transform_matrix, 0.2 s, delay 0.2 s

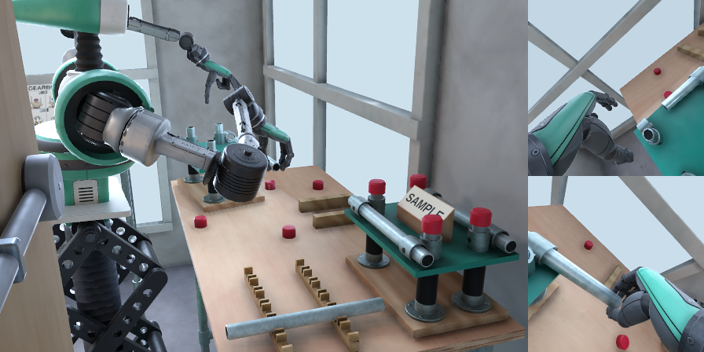R 480 -41 152, 0 0 -100, 100 3 0, 21, tips 15 30 125, 21 66 125, 3 65 126, -12 60 122, -28 61 110. L 463 349 283, 0 1 -100, -99 16 0, 87, tips 15 4 124, 24 -98 125, 6 -98 125, -10 -41 66, -21 -39 59. Base. Camera -53 -1271 566, 36 88 -32, 92 -39 -3
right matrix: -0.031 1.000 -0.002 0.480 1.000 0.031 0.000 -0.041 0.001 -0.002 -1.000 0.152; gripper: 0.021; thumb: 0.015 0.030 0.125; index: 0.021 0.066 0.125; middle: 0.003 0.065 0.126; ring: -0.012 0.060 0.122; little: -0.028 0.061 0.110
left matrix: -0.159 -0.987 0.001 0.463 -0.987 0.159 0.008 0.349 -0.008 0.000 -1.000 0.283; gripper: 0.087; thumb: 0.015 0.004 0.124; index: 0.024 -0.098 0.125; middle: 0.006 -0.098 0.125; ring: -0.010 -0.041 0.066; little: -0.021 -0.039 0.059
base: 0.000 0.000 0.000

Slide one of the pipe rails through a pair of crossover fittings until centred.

right matrix: -0.030 1.000 0.000 0.481 1.000 0.030 0.000 0.005 0.000 0.000 -1.000 0.157; gripper: 0.006; thumb: 0.016 0.042 0.122; index: 0.020 0.060 0.124; middle: 0.004 0.060 0.124
left matrix: -0.159 -0.987 0.001 0.463 -0.987 0.159 0.007 0.349 -0.007 0.000 -1.000 0.282; gripper: 0.088; thumb: 0.015 0.005 0.125; middle: 0.006 -0.099 0.125; little: -0.022 -0.039 0.060
